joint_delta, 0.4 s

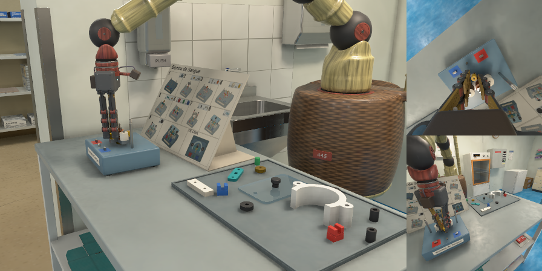R joints 39 51 18 53 0 58 13, 637 -485 103, 0 0 -100, -79 -61 0, 21. Torso joints 310. Camera 1337 393 401, -76 -58 -28, -61 79 0

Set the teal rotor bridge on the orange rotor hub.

R500475489506500530500500
